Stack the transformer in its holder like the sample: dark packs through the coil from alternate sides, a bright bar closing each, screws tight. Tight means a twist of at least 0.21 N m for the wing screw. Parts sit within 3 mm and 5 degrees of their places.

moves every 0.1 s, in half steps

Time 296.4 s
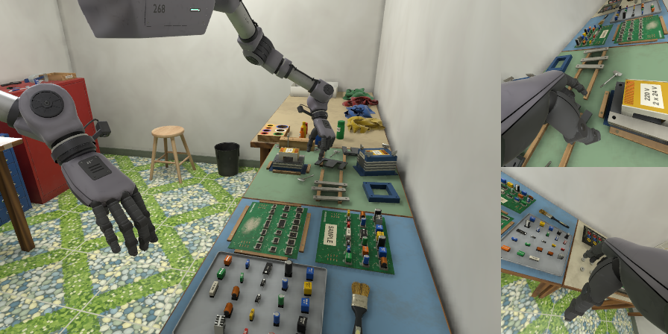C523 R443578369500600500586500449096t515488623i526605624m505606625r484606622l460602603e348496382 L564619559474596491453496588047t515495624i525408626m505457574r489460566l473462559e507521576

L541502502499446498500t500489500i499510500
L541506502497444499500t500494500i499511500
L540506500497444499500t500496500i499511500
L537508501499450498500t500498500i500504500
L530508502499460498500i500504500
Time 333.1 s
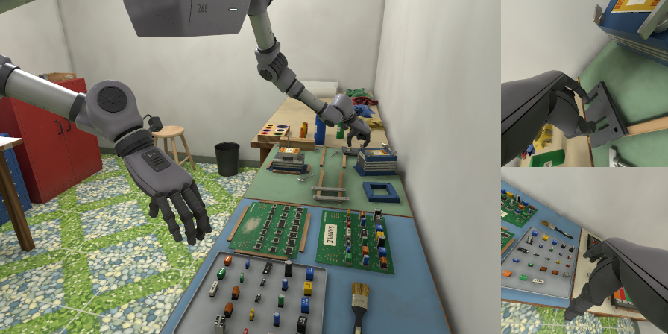C523 R465578375500600500585500448096t515488623i526605624m505606625r484606622l460602603e370496389 L614622589498592538400498502025t515481624i523426626m505456575r489460566l473462559e520536571

L503528497502498499500
L501530496
L499524498
L498514501
hold
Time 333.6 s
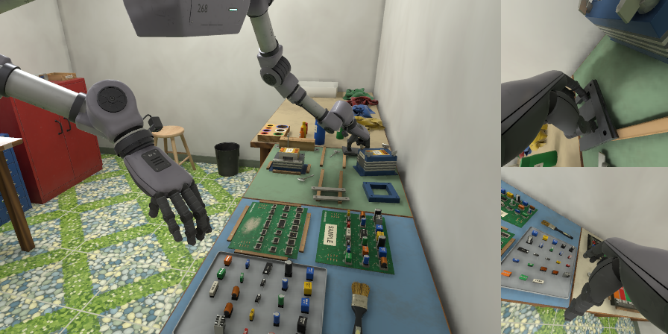C523 R465578375500600500585500448096t515488623i526605624m505606625r484606622l460602603e370496389 L614628588498592539400498501024t515480624i523426626m505456575r489460566l473462559e523539565

Lt500501500
hold
Lt500499500i500502500
Lt500495500i500505500
hold
Lt500496500i500501500
Lt500498499i500503499m500500499
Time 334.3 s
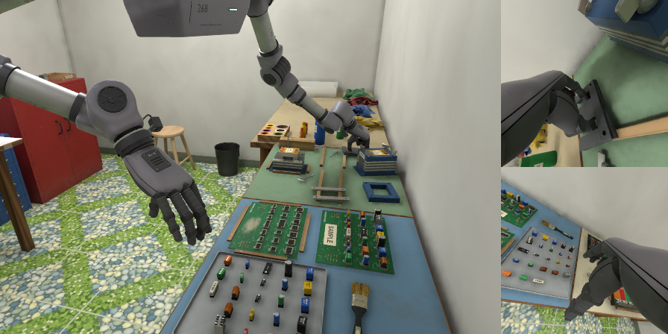C523 R465578375500600500585500448096t515488623i526605624m505606625r484606622l460602603e370496389 L614628588498592539400498501020t515477624i523428626m505456574r489460566l473462559e522539565

Lt501494499i500508498m500500497r500500498l500500498
Lt501493499i499510498r500500497
Lt501492499m500500497l500500497
Lm500500497r500500497
L500498500m500500497r500500497l500500498
L502494499m500500497l500500498
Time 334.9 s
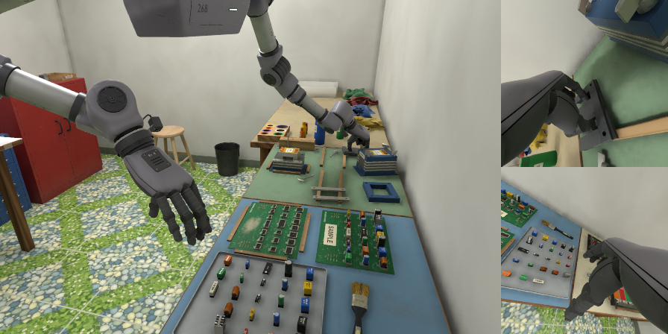C523 R465578375500600500585500448096t515488623i526605624m505606625r484606622l460602603e370496389 L614628588498592539400498501019t515477624i523429625m505456569r489459562l473462556e522539565

Lm500500497r500500497l500500498
hold
L501498502m500500497r500499497l500499498
hold
L501496502t501489498i499510498m500500497r500499498l500499498
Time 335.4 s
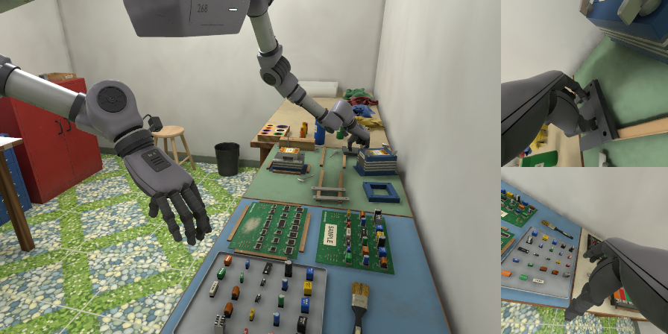C523 R465578375500600500585500448096t515488623i526605624m505606625r484606622l460602603e370496389 L614628588498592539400498501020t515477624i523429625m505456565r488459558l473462553e522539565

L500482500t502482495i499517495m500499499r500499499l500499499
L497466499t502477493i498522493m500499499
L483450489499500498500m500499499r500499499l500499499
L463442475t503478494i498523493l500499499
L439440461499502498500
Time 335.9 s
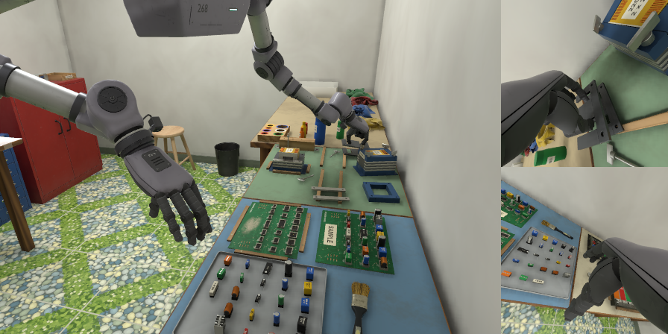C523 R465578375500600500585500448096t515488623i526605624m505606625r484606622l460602603e370496389 L610618586499592539400499501018t513475624i523430625m505455563r488457556l472460551e515533576

L425446451497504499500t505478494
L416452445497504499500
L413456442497504499500
L410462441497504499500
L410466441497504497500
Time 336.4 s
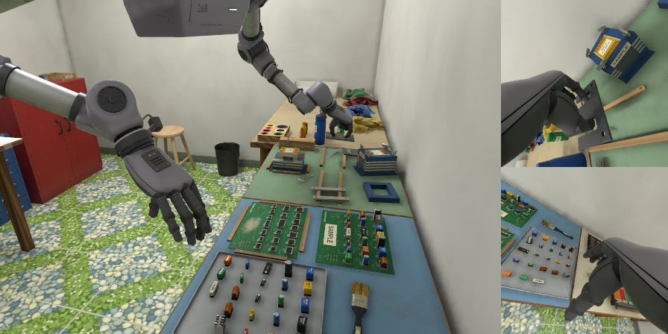C523 R465578375500600500585500448096t515488623i526605624m505606625r484606622l460602603e370496389 L587605571503593537400501505018t514476624i523430626m505455563r488457556l472460551e500520590

L408468442
L411472443497504499500
L408476440497504499500
L408482440497504499500
L408486440497504497500
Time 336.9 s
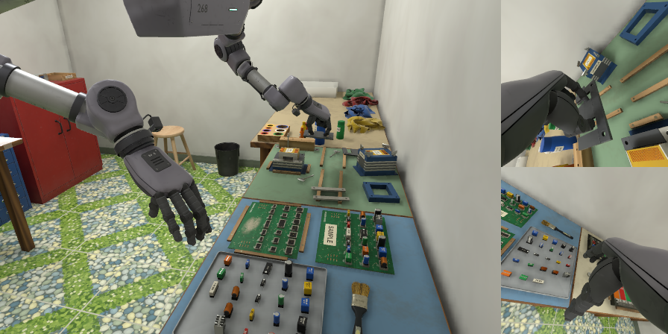C523 R465578375500600500585500448096t515488623i526605624m505606625r484606622l460602603e370496389 L562597555506593535400504508018t514476624i523430626m505455563r488457556l472460551e475519585

L408490440497504497500
L408502440497504499500
L410516441497504499500
L419540447497504499500
L430562455497504499500
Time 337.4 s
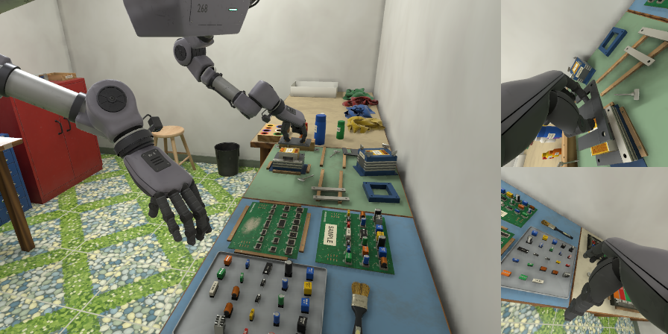C523 R465578375500600500585500448096t515488623i526605624m505606625r484606622l460602603e370496389 L537600540510594534401506511018t514476624i523430626m505455563r488457556l472460551e444520559

L455576470
L477578485
L494558502
L500536513
L502516510498500501500
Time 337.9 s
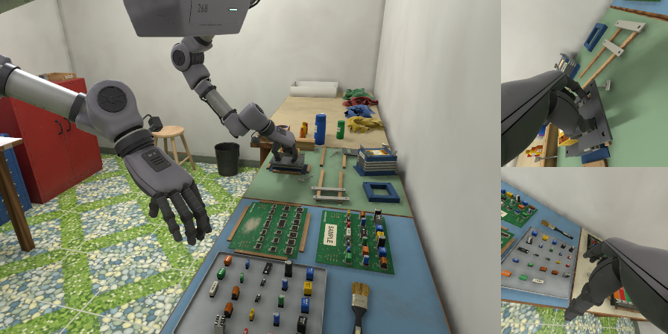C523 R465578375500600500585500448096t515488623i526605624m505606625r484606622l460602603e370496389 L531616536511594533401507512018t514476624i523430626m505455563r488457556l472460551e445524555

hold
Lt505477493i498524492
L500498500
L501498502
L500498506497498499500
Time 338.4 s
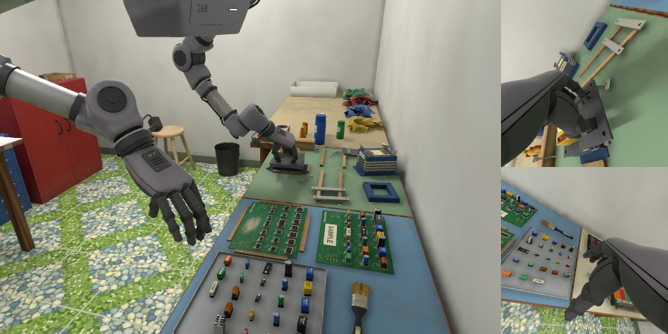C523 R465578375500600500585500448096t515488623i526605624m505606625r484606622l460602603e370496389 L531617537510594533401507512019t515476624i523430626m505455563r488457556l472460551e445525555

L502496510497496497500
L504496516
L506498521
L506500528
L507500530
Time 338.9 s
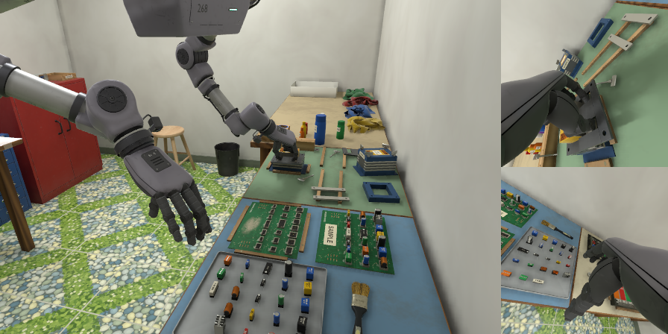C523 R465578375500600500585500448096t515488623i526605624m505606625r484606622l460602603e370496389 L532617542511594531401508510019t515476624i523430626m505455563r488457556l472460551e448523561

L507500525
L505498519
L502500512
hold
hold
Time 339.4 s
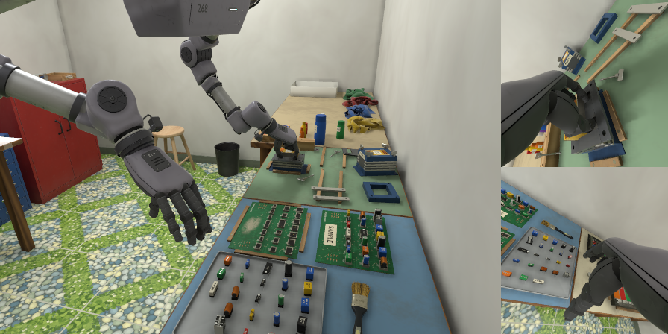C523 R465578375500600500585500448096t515488623i526605624m505606625r484606622l460602603e370496389 L533617546511594531401508510018t515476624i523430626m505455563r488457556l472460551e450522565

L500502500t503483496i498518495
Lt501494499i499506499
Lt501500500i500499500
Lt501501500
Lt501501500
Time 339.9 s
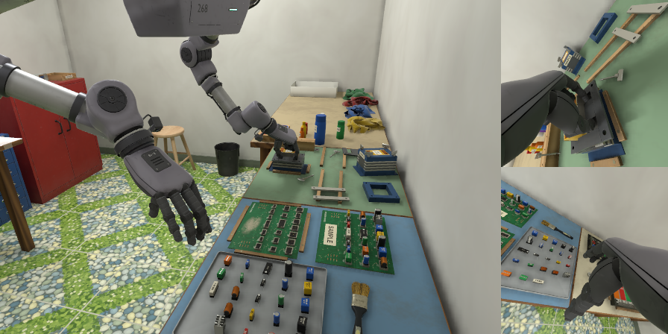C523 R465578375500600500585500448096t515488623i526605624m505606625r484606622l460602603e370496389 L534617546511594531401508510020t514477624i523428626m505455563r488457556l472460551e450522565

Lt501502500i500500499
Lt500504500i500497500
Lt500506500i500496500
Lt501507500i500498500
hold
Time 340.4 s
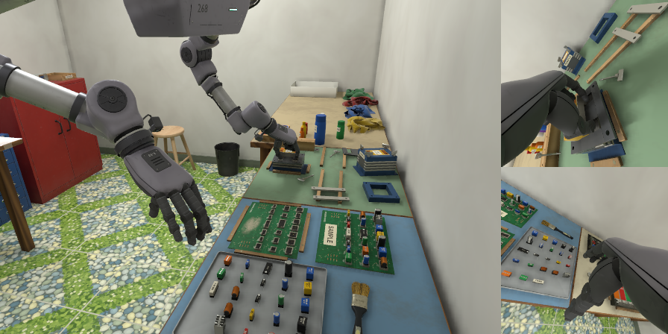C523 R465578375500600500585500448096t515488623i526605624m505606625r484606622l460602603e370496389 L534617546511594531401508510025t514480624i523425626m505455563r488457556l472460551e450522565

L500498500t501505500
L499490496496500499500t501504501
L496482489490502502500m500500501
L494486477481502507500t500499500m500501504r500502504l500501503
L492496467472504510500t500497500m500502507r500503506l500501504
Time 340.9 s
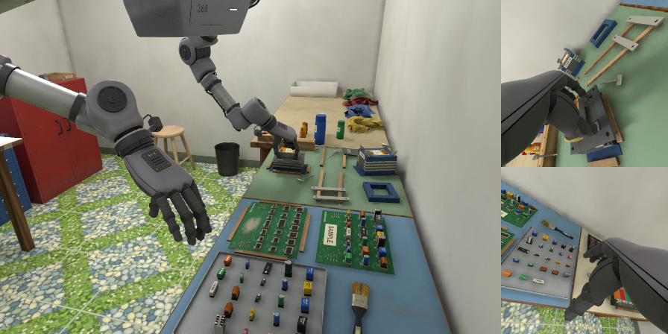C523 R465578375500600500585500448096t515488623i526605624m505606625r484606622l460602603e370496389 L533615543509597524401506511030t515485624i523425625m505455564r488458557l472460551e449520566

L492502460467504510500m500502508r500502508l500501504
L493504462469504509500m500500506l500501505
L494514472477502506500m500500504r500500504
L496524484486502503500l500501504
L499522496
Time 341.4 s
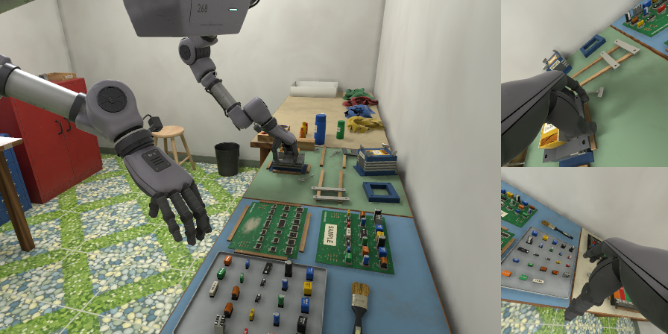C523 R465578375500600500585500448096t515488623i526605624m505606625r484606622l460602603e370496389 L530618534502600500401502513026t515482624i523425625m505457573r489460565l473462558e449520566

L502512506498500501500m500500501r500500501
L504504516
L506500523
L507500530
L508500533
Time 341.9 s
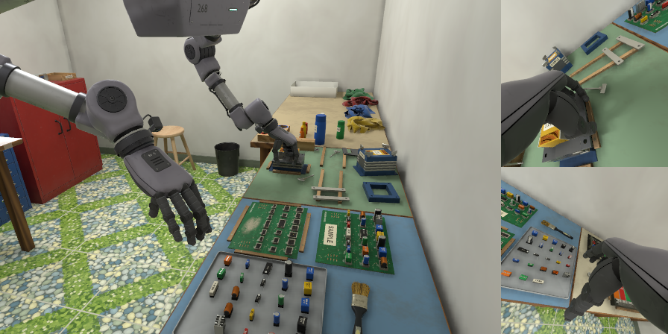C523 R465578375500600500585500448096t515488623i526605624m505606625r484606622l460602603e370496389 L532620538502600500401502513026t515482624i523425625m505457574r489460566l473462560e454519572

L508500529
L505500519
L501500508
hold
hold
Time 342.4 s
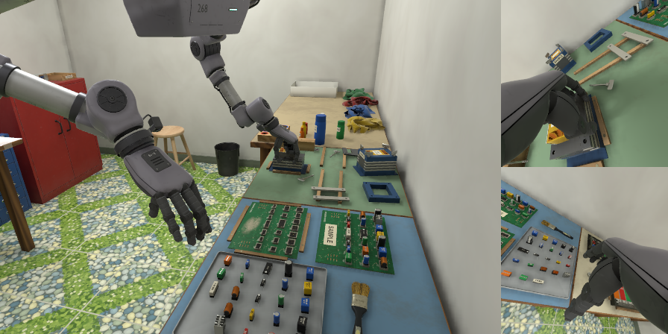C523 R465578375500600500585500448096t515488623i526605624m505606625r484606622l460602603e370496389 L533620543502600499401502513026t515482624i523425625m505457574r489460566l473462560e458517577

L498488490
L496478482
L495476485
L497478492
L501486497
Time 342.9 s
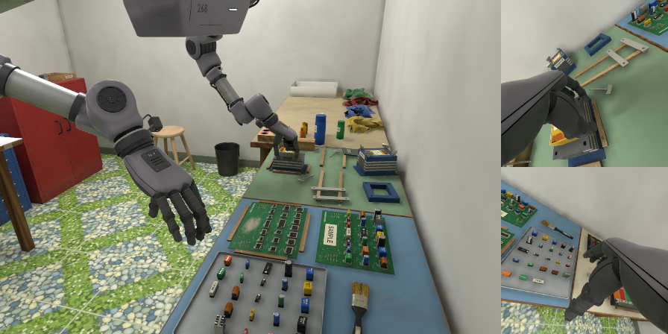C523 R465578375500600500585500448096t515488623i526605624m505606625r484606622l460602603e370496389 L532615540502600500401502513026t515482624i523425625m505457574r489460566l473462560e454516575

hold
hold
hold
Lt500503501i501495502
Lt499512501i501486502
Lt500522500i502477500
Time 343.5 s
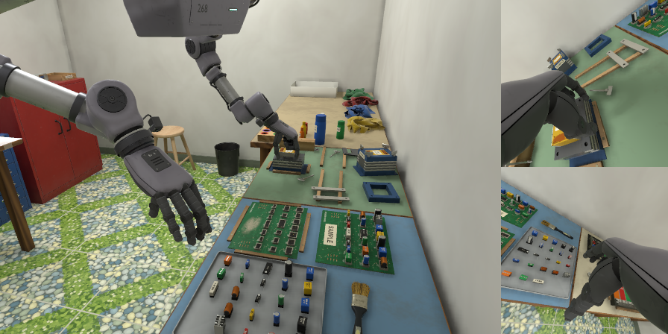C523 R465578375500600500585500448096t515488623i526605624m505606625r484606622l460602603e370496389 L532614540502600500401502513033t515486625i524419627m505457574r489460566l473462560e453515575

Lt500525498i502477498
Lt501519497i502484497
Lt500510498
hold
hold
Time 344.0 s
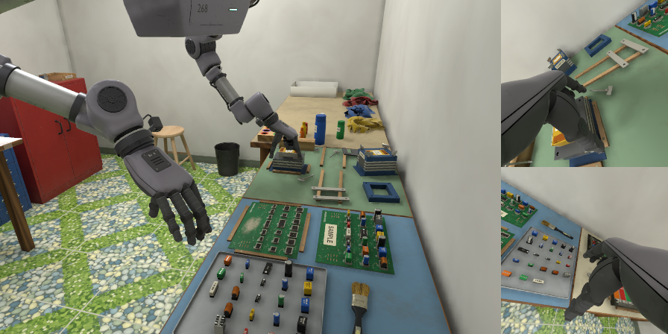C523 R465578375500600500585500448096t515488623i526605624m505606625r484606622l460602603e370496389 L532614540502600500401502513069t515512623i525399626m505457574r489460566l473462560e453515575

hold
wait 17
L506496493500508500500t500493502i500499500
L515494484500516500500t500489502i500502500
L525496474500522500500t500487501i499506499
L528500466500530500500t500488498i499509500
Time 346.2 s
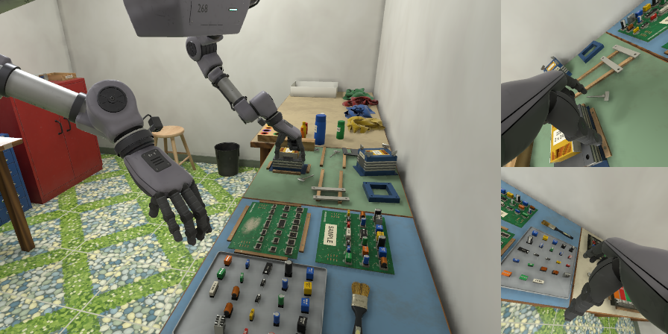C523 R465578375500600500585500448096t515488623i526605624m505606625r484606622l460602603e370496389 L536613536502600499403502526054t515500625i525405626m505457574r489460566l473462560e454517574

L534504460500540500500t500490493i499510497
L539506456500546500500t500490489i499510493
L542508453500552500500t500490486i499510488
L545508447500558500500t500490490i499509487
L546510445500560500500t500490495i499509491
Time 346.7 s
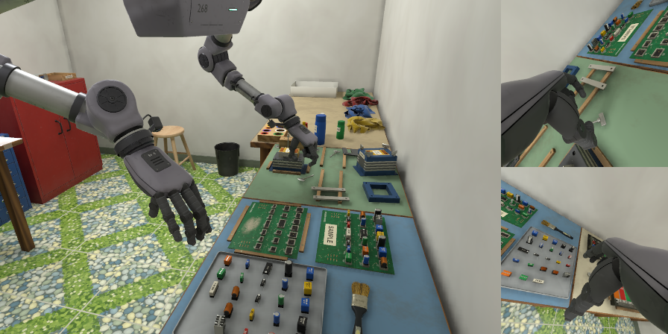C523 R465578375500600500585500448096t515488623i526605624m505606625r484606622l460602603e370496389 L547615522502600498426502567029t515483609i524422612m505457574r489460566l473462560e465527573

L546512445500558500500t500491498i499510495
L546514445498560501500t500497499i500499500
L547516447498562501500t501493498i500503498m500500499r500500499l500500499
L546516451501556502500t500501500i500503500m500499500r500500499l500501500
L542518453501550502500t500499500r500500501l500501500
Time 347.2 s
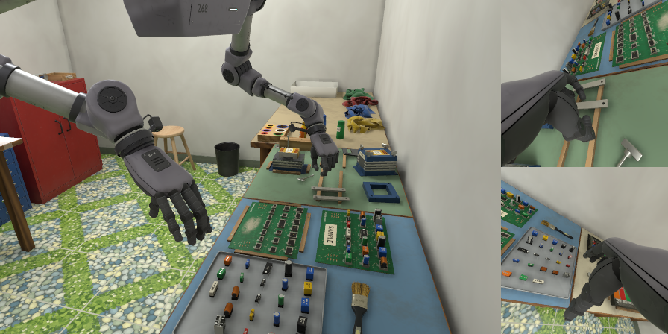C523 R465578375500600500585500448096t515488623i526605624m505606625r484606622l460602603e370496389 L558619509501600497466503594018t516475608i523428609m505457574r489460565l473462559e487539569

L534520460498542501500t500503500i500501500m500500501r500500501l500500501
L529522468498532501500t500495499i499505498m500500498r500500499l500499499
L521522477500522500500t500500501i500502500m500501500r500500499l500499500
L512520485500512500500t500499500i500502500
L502512495t500495498i499506498m500500498r500500498l500500498
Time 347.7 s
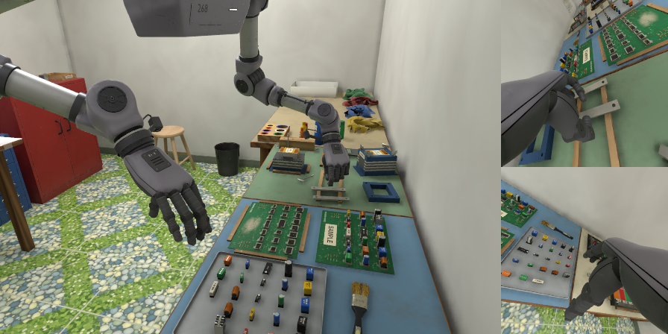C523 R465578375500600500585500448096t515488623i526605624m505606625r484606622l460602603e370496389 L565625500500600496493504600016t516475608i523432609m505457574r489460565l473462559e498546558

Lt500501500i500499500m500500501r500500501l500501500
Li500498501m500500501
Ll500500501
L500502500t500501501
L502514499
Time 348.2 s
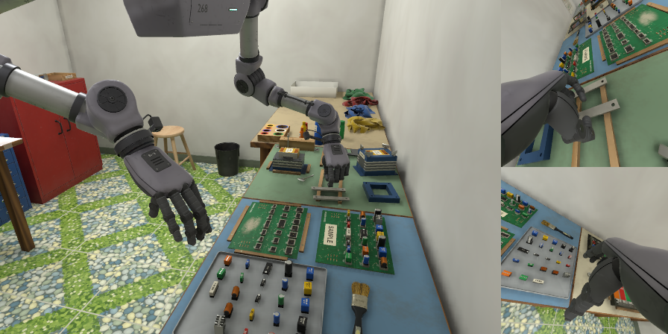C523 R465578375500600500585500448096t515488623i526605624m505606625r484606622l460602603e370496389 L565626501500600497493503600016t516476608i523432610m505457574r489460566l473462559e498546557

L502526499501500502500
L501530497
L499526498
L500516500
L500506500
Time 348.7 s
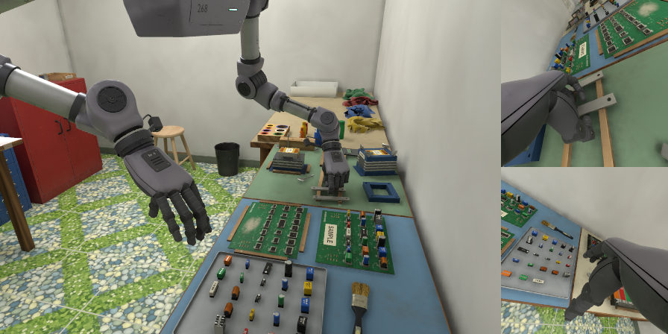C523 R465578375500600500585500448096t515488623i526605624m505606625r484606622l460602603e370496389 L565632500499600497493503600016t516475609i523432610m505457574r489460566l473462559e500548553

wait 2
Lt500498500i500501500
Lt500495500i500504500
Li500505500
Li500505500
Li500505500
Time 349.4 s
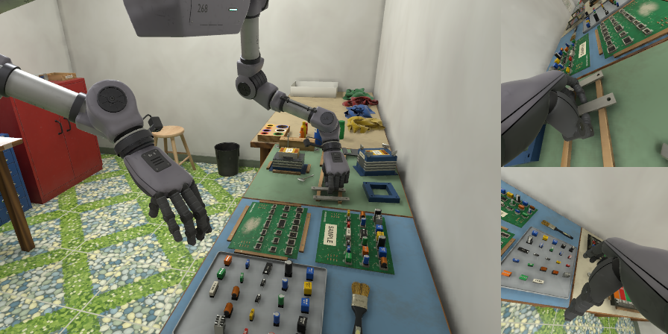C523 R465578375500600500585500448096t515488623i526605624m505606625r484606622l460602603e370496389 L565632500499600497493503600009t516471609i522436610m505457574r489460566l473462559e500548553

Lt500499500i500505500
Lt500498500i500505500
Lt500501499i500501499
Lt500498498i500503498m500500499r500500499l500500499
Lt501494497i500505497m500500497r500500497l500500497
Lt501492497i499507497
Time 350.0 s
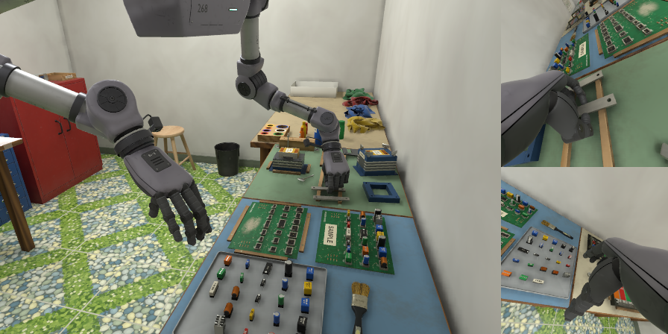C523 R465578375500600500585500448096t515488623i526605624m505606625r484606622l460602603e370496389 L565632500499600497493503600006t515470608i522441609m505457573r489460565l473462558e500548553

Lm500500497r500500497
Lt501492497i499508496m500500497r500500497l500500498
Lm500500497l500500498
Lm500500497r500500497l500500498
L500498500t502492497m500500497r500500497l500499498
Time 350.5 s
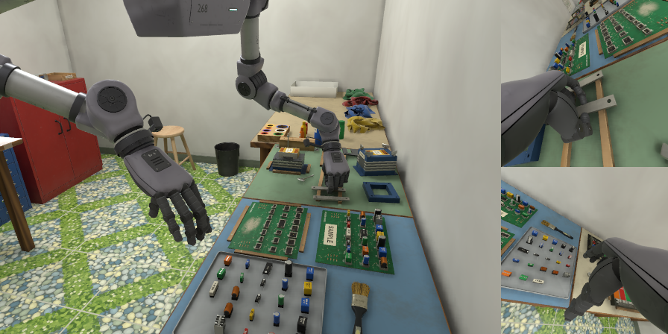C523 R465578375500600500585500448096t515488623i526605624m505606625r484606622l460602603e370496389 L565632500499600497493503600005t515469608i522441609m505457568r489460561l473462555e500548553

L500488500
L499474503m500500497r500499497l500499498
L497458516
L496446531498500501500
L490446555496502501500m500499498r500499499l500499499
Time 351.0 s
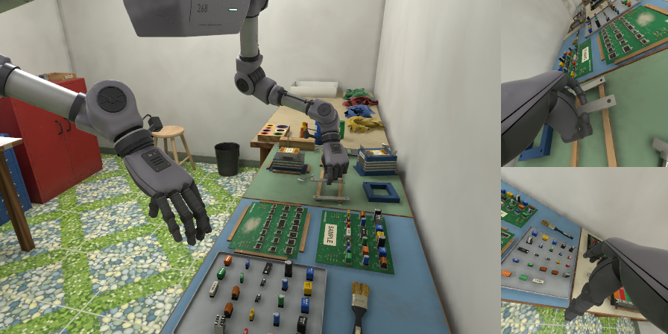C523 R465578375500600500585500448096t515488623i526605624m505606625r484606622l460602603e370496389 L564623503499600496493503600005t515469608i522441609m505457565r488459557l473461552e499544561

L484452578494502500500
L479460593491502503500
L477468596489504504500
L480474597489506504500
L479480599491504503500
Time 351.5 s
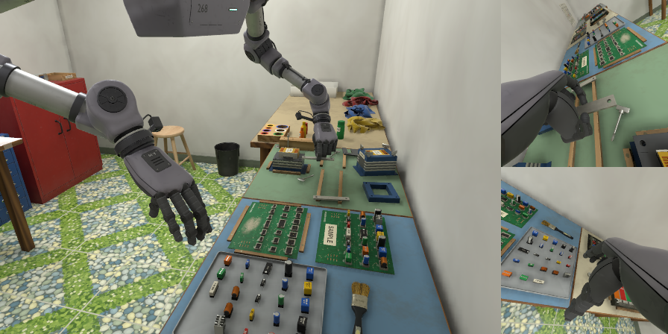C523 R465578375500600500585500448096t515488623i526605624m505606625r484606622l460602603e370496389 L559613527496599489497511599006t515469608i522441609m505456563r488458556l472460551e509517591

L478484602491504503500
L478488604491504505500
L481496601489504504500
L480504597489504504500
L482522579492502503500
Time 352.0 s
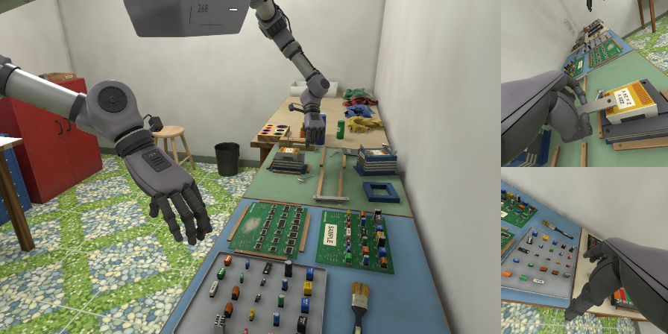C523 R465578375500600500585500448096t515488623i526605624m505606625r484606622l460602603e370496389 L554611555493598481500519598006t515469608i522441609m505456563r488458556l472460551e522499598

L486538556494502502500
L489540523
L493530498
L499518492
hold
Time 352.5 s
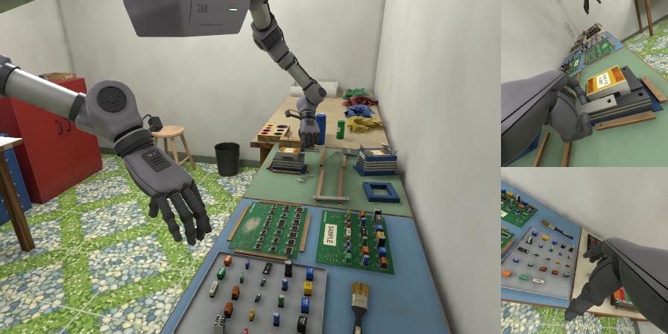C523 R465578375500600500585500448096t515488623i526605624m505606625r484606622l460602603e370496389 L551620561492597478500522598006t515469608i522441609m505456563r488458556l472460551e516510594

hold
hold
L499506496503500501500
L499510492503498501500
L499508492
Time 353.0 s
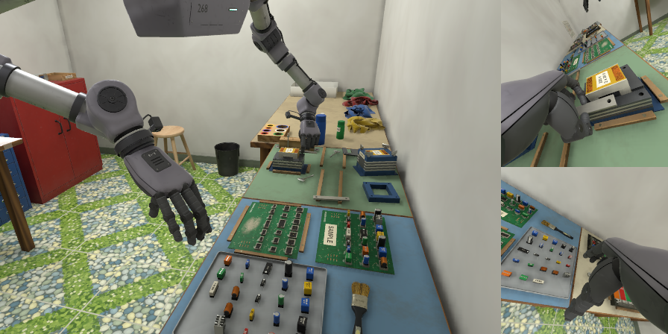C523 R465578375500600500585500448096t515488623i526605624m505606625r484606622l460602603e370496389 L551621561492597479500521598006t515469608i522441609m505456563r488458556l472460551e516512594

L501502497
hold
hold
Lt502494498i499506497r500499500
Lt501498499i500502499
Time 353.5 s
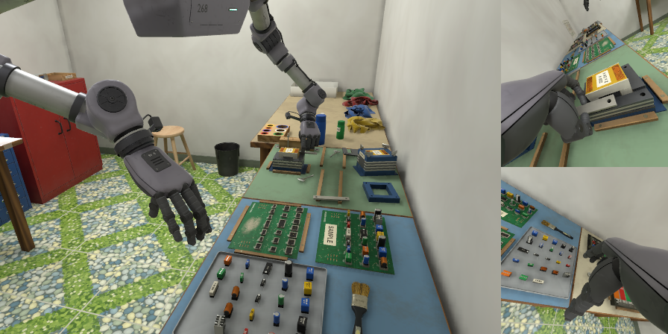C523 R465578375500600500585500448096t515488623i526605624m505606625r484606622l460602603e370496389 L551621560492597479499521598006t515469608i522441609m505456563r488458556l472460551e515512593

Lt500501500i500499500r500501500
Lr500501500
Lt500501500i500499500
hold
Lt500503500i500495500m500501504r500501503l500501503
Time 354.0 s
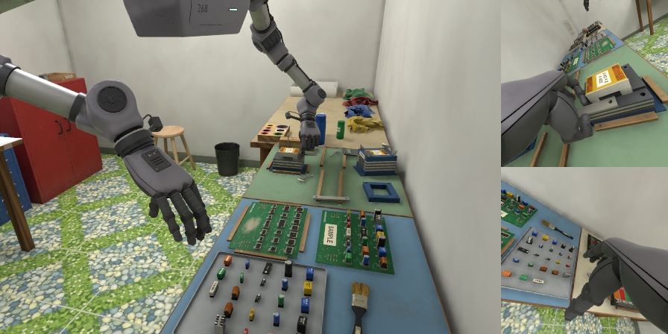C523 R465578375500600500585500448096t515488623i526605624m505606625r484606622l460602603e370496389 L551621560492597479499521598008t515471608i522439609m505456563r488458556l472460551e515512593

Lt500504500i500494500m500500506r500501505l500501504
Lt500502500m500500506r500502506l500501505
Lm500500506r500501506l500501504
Lm500500505r500500505l500501504
L500492500t501500500m500500504
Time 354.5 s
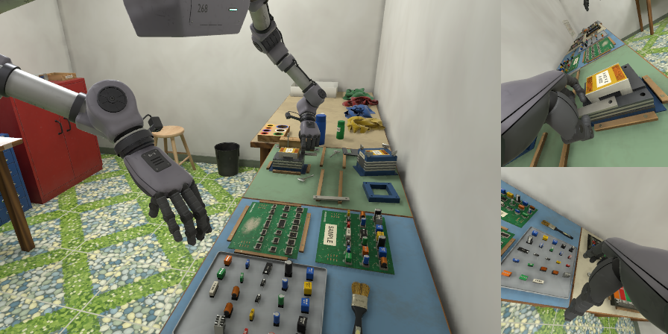C523 R465578375500600500585500448096t515488623i526605624m505606625r484606622l460602603e370496389 L551621560492597479499521598013t515473608i523434609m505456573r489460565l473462558e515512593

L500486500
L499486503r500500501
L500488500
hold
L500498500
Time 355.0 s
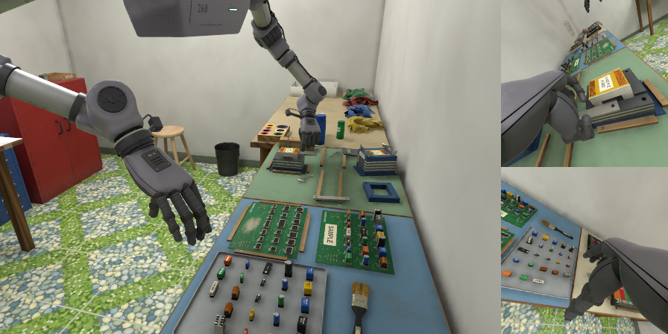C523 R465578375500600500585500448096t515488623i526605624m505606625r484606622l460602603e370496389 L551618560492598479499521598013t516474608i523434609m505456574r489460566l473462559e517508595

hold
hold
L512500498503496503500t500498500i500501500
L525502493509492507500t500495500i500505500
L540502487516488513500
L550502486520484518500i500505500
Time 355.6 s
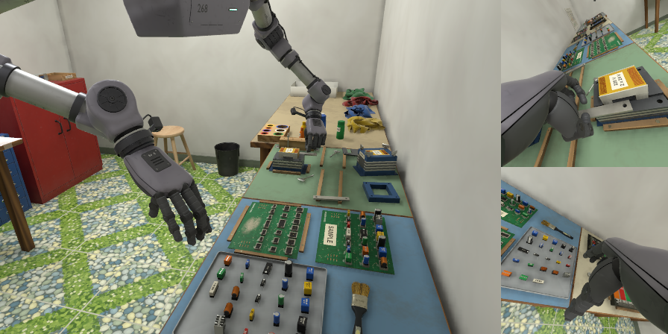C523 R465578375500600500585500448096t515488623i526605624m505606625r484606622l460602603e370496389 L557618559485598487491512599007t516469608i522438609m505456574r489460566l473462559e518509595

L558502483522480520500i500505500
L558506483521480518500t500499500i500505500
L542512487516484515500t500498500i500505500
L521520494510490509500t500497500i500505500
L500522500506496504500t500496500i500505500
